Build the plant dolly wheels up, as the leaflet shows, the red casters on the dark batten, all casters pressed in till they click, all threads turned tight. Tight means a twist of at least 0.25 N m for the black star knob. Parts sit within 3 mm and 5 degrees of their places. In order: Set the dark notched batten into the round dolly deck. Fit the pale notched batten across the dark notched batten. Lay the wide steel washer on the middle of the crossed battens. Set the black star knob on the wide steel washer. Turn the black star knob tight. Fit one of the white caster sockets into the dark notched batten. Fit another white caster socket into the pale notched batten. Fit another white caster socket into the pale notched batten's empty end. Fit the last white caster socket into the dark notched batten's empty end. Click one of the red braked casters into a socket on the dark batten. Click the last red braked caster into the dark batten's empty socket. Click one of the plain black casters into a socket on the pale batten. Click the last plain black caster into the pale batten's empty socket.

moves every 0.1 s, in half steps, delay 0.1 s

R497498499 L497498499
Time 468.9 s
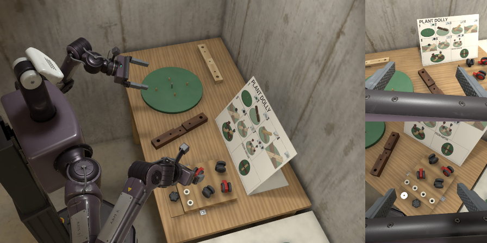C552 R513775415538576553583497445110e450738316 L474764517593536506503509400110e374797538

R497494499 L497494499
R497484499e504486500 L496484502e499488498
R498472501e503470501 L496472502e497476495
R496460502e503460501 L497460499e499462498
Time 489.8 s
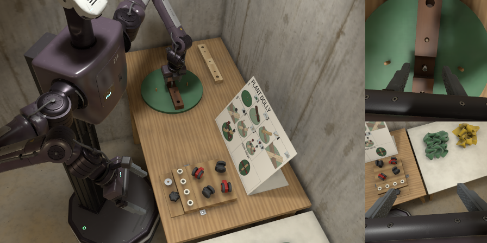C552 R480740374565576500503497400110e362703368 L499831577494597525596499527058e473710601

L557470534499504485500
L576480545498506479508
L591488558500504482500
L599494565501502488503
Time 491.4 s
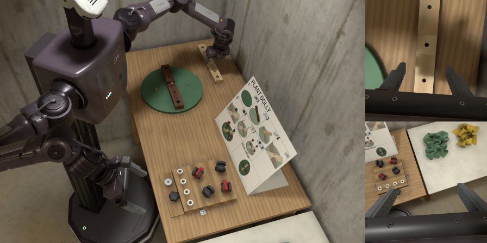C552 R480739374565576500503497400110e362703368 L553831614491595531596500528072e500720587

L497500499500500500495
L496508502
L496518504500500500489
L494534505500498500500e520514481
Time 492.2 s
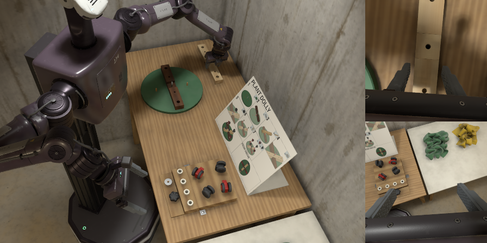C552 R480740374565576500503497400110e362703368 L552842616491595531596500529056e504726583

L496518502
L496510500
hold
hold
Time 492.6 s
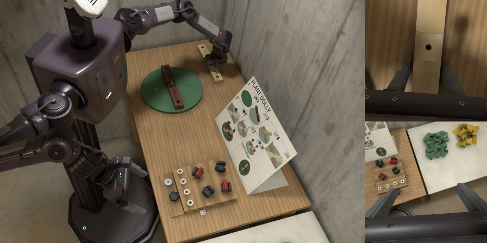C552 R480740374565576500503497400110e362703368 L552846617491595531596500529056e505729580

L497498499500500500460
L497498499500500500460
L497498499500500500460
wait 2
L497498499500500500490
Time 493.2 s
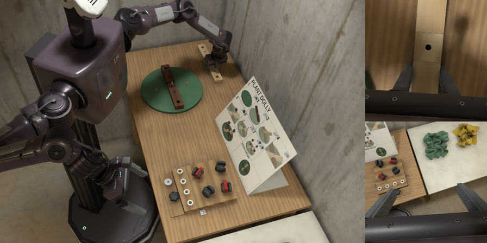C552 R480740374565576500503497400110e362703368 L552846616491595530596500529044e505729580

L497498499500500500490
L497498499500500500490
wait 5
L497482499
L497464499500502500500
L491450495500508500500
L480444487498518501500
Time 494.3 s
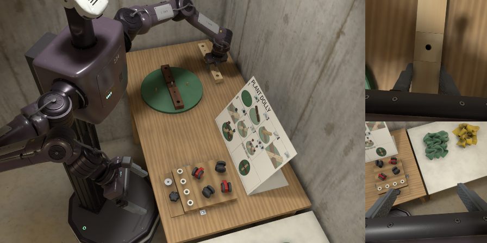C552 R480740374565576500503497400110e362703368 L552843616491595530596500528043e504727582

L463448476494528501500
L446458464492536502500
L438470459494542501500
L436478456494544501500
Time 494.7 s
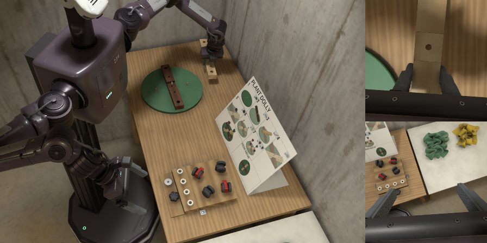C552 R480740374565576500503497400110e362703368 L545833612496596528600502508043e492716593

L438482455494546501500
L440486456496546500500
L440490460496546500500
L440492460497546499500e440478514
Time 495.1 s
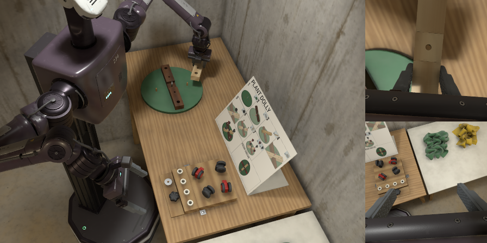C552 R480740374565576500503497400110e362703368 L531829602505597524596501473043e476710600

L440492460499546498500e443480510
L442492460499546498500e445478507
L440492460501546497500
L440490460500546496500
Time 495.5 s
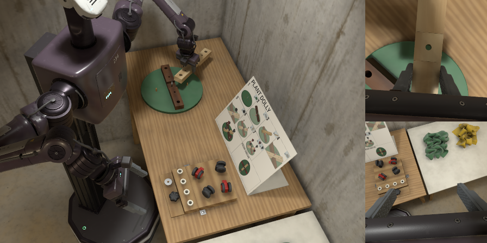C552 R480740374565576500503497400110e362703368 L519828594514597519581500441043e463705603

L438492459502546495500
L434492457504546496500
L430494454504546496500e468470494
L428496453504544494500e474472493
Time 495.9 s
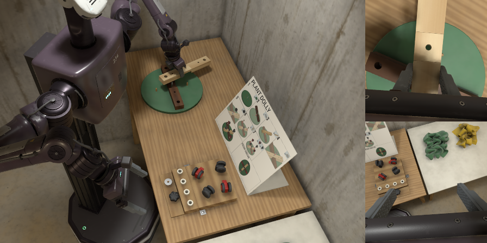C552 R480740374565576500503497400110e363703368 L505826585523596514555499416043e454697602

L433500455504536494500e497478495
L443504461504528496500e528488497
L463512476504516498500e538502501
L483516488e535510503
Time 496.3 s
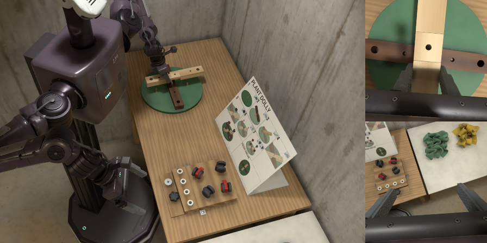C552 R480740374565576500503497400110e363703368 L491827575530595510529501404043e453693601

L496510496e519508502
Le509502500
hold
hold
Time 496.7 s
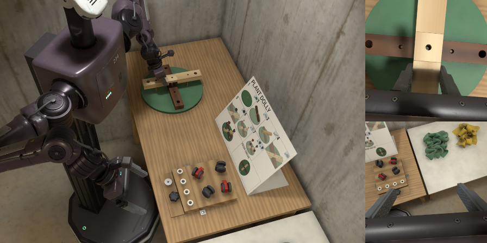C552 R480740374565576500503497400110e363703368 L489829574530595510528501404043e458694601

L498498501
hold
L498500501499500498500
L498504501
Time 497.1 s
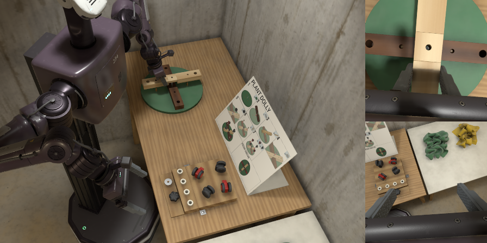C552 R480740374565576500503497400110e363703368 L489829574530595510528501404043e459694601

L498508501
L501510502499500498500
L501510502
L498508501e520508499
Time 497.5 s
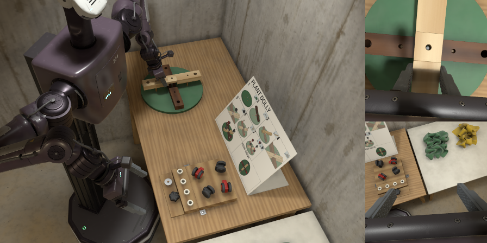C552 R480740374565576500503497400110e363703368 L489831574531595509528500404043e460696602

L497508499e522504500
L497510499
L500510500
L498510501
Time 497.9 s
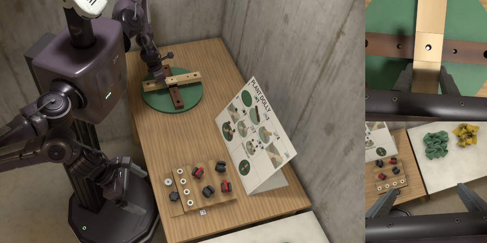C552 R480740374565576500503497400110e363703368 L489833574531595509528500404043e465698602

L498508501
L498508501
L498508501e519510497
L497510499
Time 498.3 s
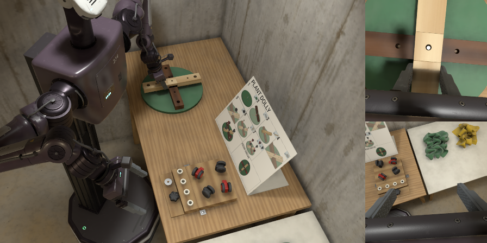C552 R480740374565576500503497400110e363703368 L489836574531595509527500404043e467700602

L497510499
L500508500
L498508501
L498510501
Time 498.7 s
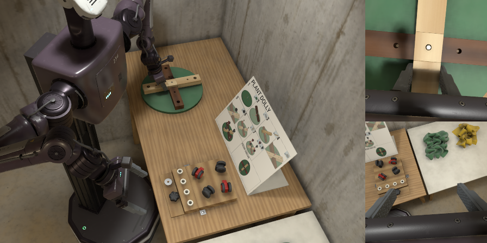C552 R480740374565576500503497400110e363703368 L489838574531595509528500404043e470703601

L498498501
hold
hold
hold
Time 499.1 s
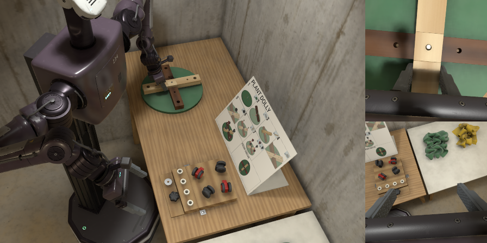C552 R480740374565576500503497400110e363703368 L489838574531595509528500404043e471703601

hold
hold
L497488499499500498500
L497482499
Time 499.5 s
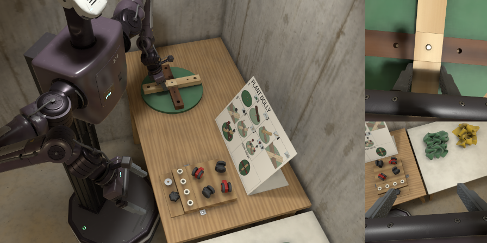C552 R480740374565576500503497400110e363703368 L489838574531595509527500404043e471703601

L498490501e504490498
L498500501e514500497
L497504499
hold
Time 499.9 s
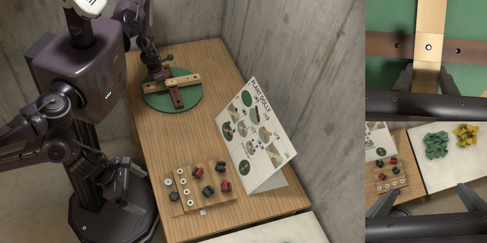C552 R480740374565576500503497400110e363703368 L489837574531595508527500404043e471701601

hold
hold
hold
L498496501500500500500
L499498503
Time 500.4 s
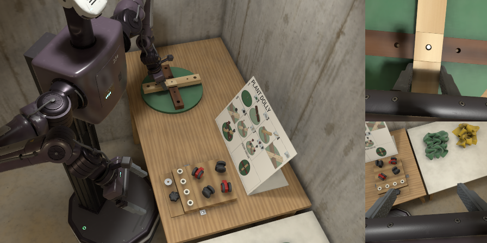C552 R480740374565576500503497400110e363703368 L489837574531595508527500404043e471701601

L500504500502500499500
L498508501e514512497
L498508501e514510497
L498510501500500500500e514510497
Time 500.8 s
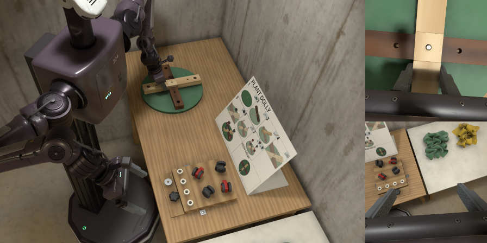C552 R480740374565576500503497400110e363703368 L489838574531595509527500404043e472702601

L498510501
L498510501
L498510501
L498508501
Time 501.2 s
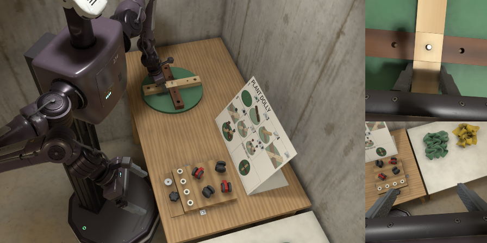C552 R480740374565576500503497400110e363703368 L489841574530595509527500404043e475705600

L498506501
L498498501
hold
hold
hold
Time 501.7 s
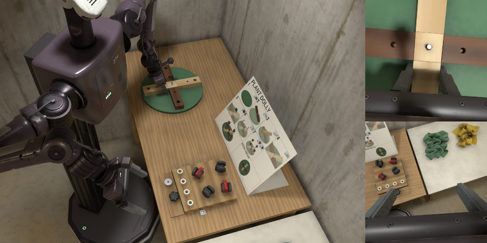C552 R480740374565576500503497400110e363703368 L489842574531595509527500404043e476706600

hold
hold
L498498501500500500515
hold
L498496501
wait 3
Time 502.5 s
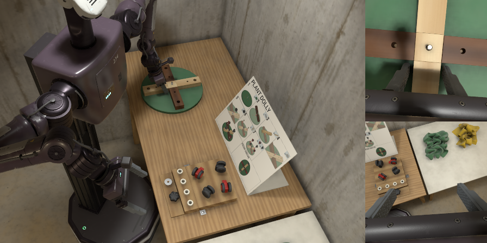C552 R480740374565576500503497400110e363703368 L489841574531595509527500404058e476705600

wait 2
L497482499
L497466499
L497454499
L501448493500502500500
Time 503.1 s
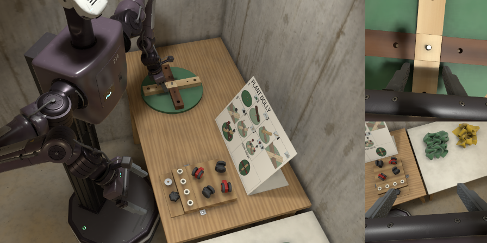C552 R480740374565576500503497400110e363703368 L489838574530595509527500404058e473702600

L508456476501502502500
L517470458501502502500
L533482446501504502500
L546488435502504504500
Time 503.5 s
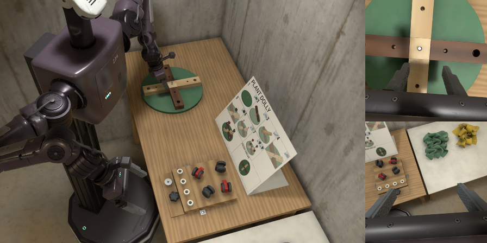C552 R480740374565576500503497400110e363703368 L491829569530595509526501403058e468694600

L554492420501506506500
L554496406500508504500
L553498396497510504500
L551498390495512503500
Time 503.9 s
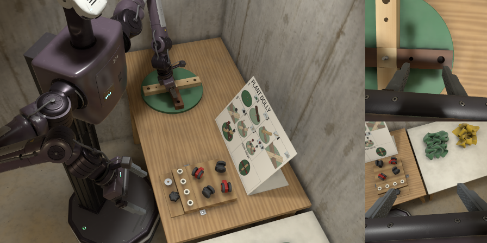C552 R480740374565576500503497400110e363703368 L502827552527596508522502402058e474703600

L544500387492514502500
L537500381488516504497
L526500378487516502500e579562443
L518500375489516501500
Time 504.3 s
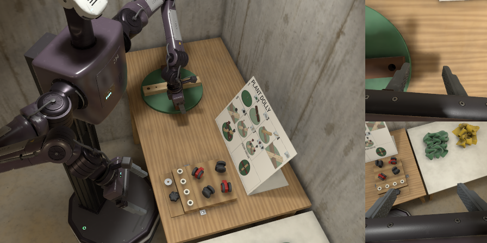C552 R480740374565576500503497400110e362703368 L513827526526597499511496401058e491720593

L508500376489516501500
L496500375489516501500
L485500376492516502500
L475500378496514500500
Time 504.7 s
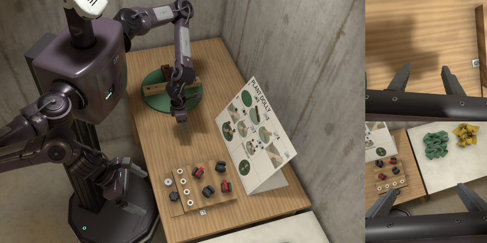C552 R480740374565576500503497400110e362703368 L515827498524596488499488401055e507732578

L467500380502512499500e555556368
L460500384509508496500e549554342
L453500387513506494500e533542319
L449500392513506494500e522506306
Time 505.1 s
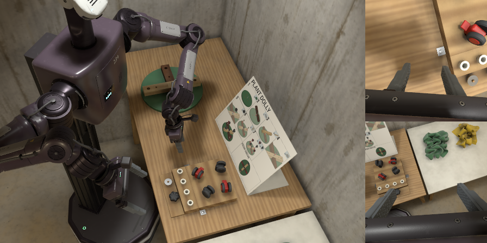C552 R480740374565576500503497400110e362703368 L509828472524596488490490401055e518745549

L449500402512506492500e511476316
L454502416508504494500e495464342
L456508428505504497500e484464374
L462510441e478468402
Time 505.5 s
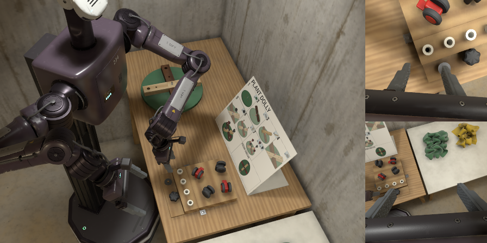C552 R480740373565576500503497400110e362703368 L498828450528596495486499401055e520742510

L480514459500502500500e482472433
L497518477e489478461
L502512490e496488482
hold
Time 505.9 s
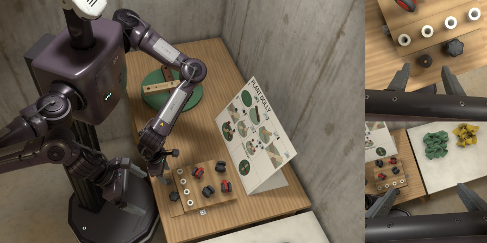C552 R480740373565576500503497400110e362703368 L494832440529596496485501401055e517736495

hold
hold
hold
hold
